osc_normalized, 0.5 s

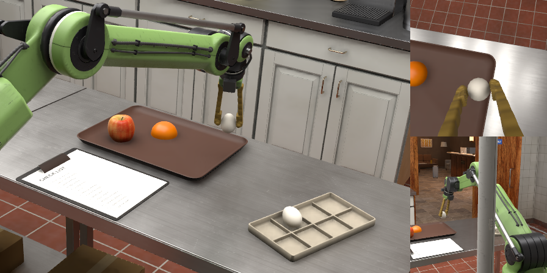R 1102 -69 110, 29 12 -95, 39 -92 0, 41. Camera -419 -840 867, 79 44 -43, 51 -86 7

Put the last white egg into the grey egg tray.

[-0.176, -0.362, 0.154, 0.000, 0.000, 0.000, 0.24]
